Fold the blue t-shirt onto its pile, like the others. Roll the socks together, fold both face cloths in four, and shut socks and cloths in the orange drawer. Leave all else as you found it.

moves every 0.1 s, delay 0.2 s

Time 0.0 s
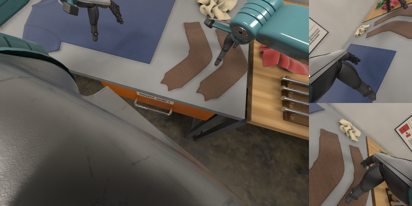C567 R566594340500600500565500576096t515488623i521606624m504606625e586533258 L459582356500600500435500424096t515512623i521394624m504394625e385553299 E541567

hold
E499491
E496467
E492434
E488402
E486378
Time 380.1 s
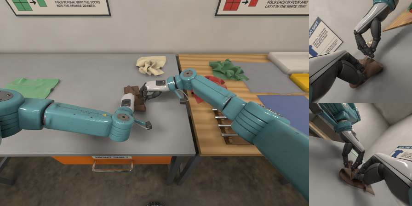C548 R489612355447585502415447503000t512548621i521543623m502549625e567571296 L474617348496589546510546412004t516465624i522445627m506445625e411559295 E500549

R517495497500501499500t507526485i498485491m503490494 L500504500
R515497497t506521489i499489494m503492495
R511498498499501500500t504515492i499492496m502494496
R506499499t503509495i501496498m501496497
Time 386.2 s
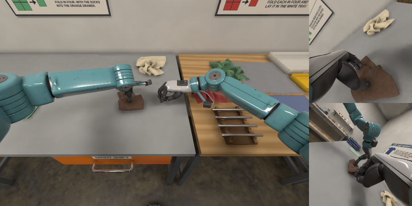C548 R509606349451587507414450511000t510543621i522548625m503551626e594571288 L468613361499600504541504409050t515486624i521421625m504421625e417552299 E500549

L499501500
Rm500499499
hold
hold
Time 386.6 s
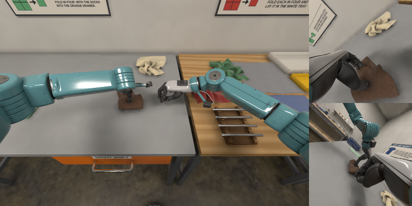C548 R509606349451587507414450511000t510543621i522548625m503551626e594571288 L468613362498600506540507409050t515486624i521421625m504421625e417552299 E500549

Lt499499501
R497500502e498496502
R489499505500501501500m500498499
R481497509500502501500 Lt500499500
R474497512
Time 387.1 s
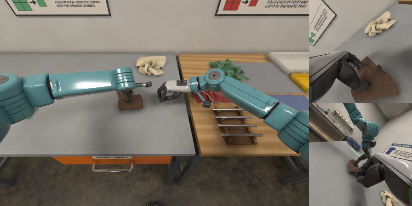C548 R508606349451587507414450512000t510543621i522547625m503551626e594571288 L468613362498600506540506409050t515486625i521421625m504421625e417552299 E500549

R471497514500502501500 Lt500499499
R471498512500502501500
R473499511501502501500
R474501510501502501500
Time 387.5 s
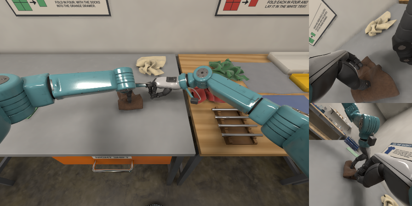C548 R496605355449586508415449514000t510543621i522547625m503551626e582571293 L468613362498600506540506409050t515485624i521421625m504421625e417552299 E500549

R475502508500503501500
R479503507e482498505
R484504505500502501500e486499503
R490506503
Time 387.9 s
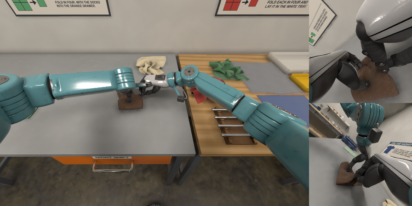C548 R485605358449585510416448517000t510543621i522547625m503551626e573570296 L468613362498600506540506409050t515485624i521421625m504421625e417552299 E500549

R494508501501501500500t501500500i500498499m501497499
R496510500t502512496i498489495m501493497
R498512500t505526489i497481491m502489494
R499515501t507534482i497478487m502486492
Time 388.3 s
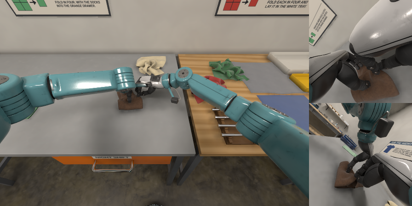C548 R482608359448585511417447517000t510543621i521544623m503550626e569572296 L468613362498600506540506409050t515485624i521421625m504421625e417552299 E500549

R498514501
R499512500t508530483m501485491
R500508500i498485490
Rt509529483 Lt501500500
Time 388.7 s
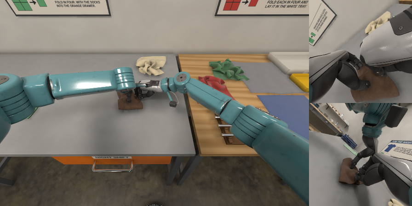C548 R482614359448585511417447517000t510548621i520538620m504552627e566574295 L468613362498600506540506409050t515485624i521421625m504421625e417552299 E500549

R500501500
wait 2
Ri498486491
L500500500501500501500t500503500i500497500m500497500
L500497500
L500494499502500501500t499503500i500498500m500498500
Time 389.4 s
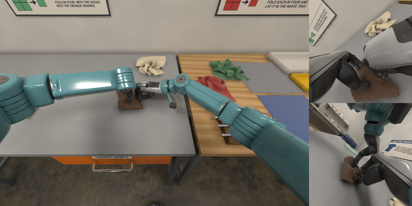C548 R482615359448585511417447517000t510548621i520538621m504552627e565575295 L468613362497600506540507409050t516486624i521421625m504421625e417552299 E500549

L499492499503501501500
L499490498503501501500e496492500
L499489497503502501500
L500488495504503502500
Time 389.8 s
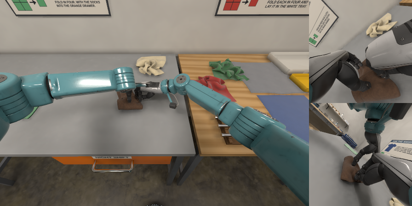C548 R482615359448585511417447517000t510548621i520538621m504552627e565575294 L467610361496599509540510409056t515489624i521418625m504418625e416550299 E500549

L501488491505504502500t500499500
L502489487506505502500
L503493483507505503500
L503499481507505503500
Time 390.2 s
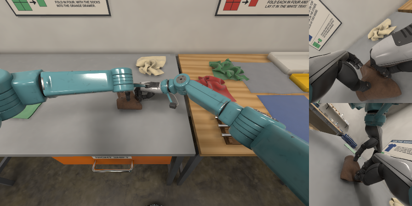C548 R482615359448585511417447517000t510548621i520538621m504552627e565575294 L467605359494598516535517408056t515489624i521418625m504418625e412548298 E500549

L504505479508506503500
L505509481507506502500
L505512486505504501500e500506499
L503513492504503501500
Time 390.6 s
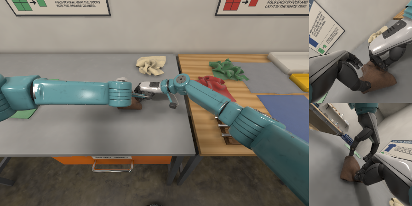C548 R482615359448585511417447517000t510548621i520538621m504552627e565575294 L469605352492596526527528408055t515488624i521418625m504418625e410549297 E500549

L502511497503503501500
L501508498
hold
hold
